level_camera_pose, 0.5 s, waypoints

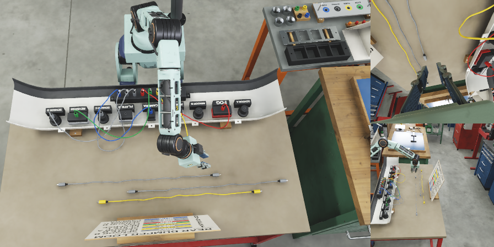R 138 1276 419, 49 87 9, -16 -1 99, 30. Base. Camera 1397, 4 91 41, 100 -5 0
R535819355549587509484499599030 B500500500

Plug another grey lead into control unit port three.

R543840349571571505493500600030
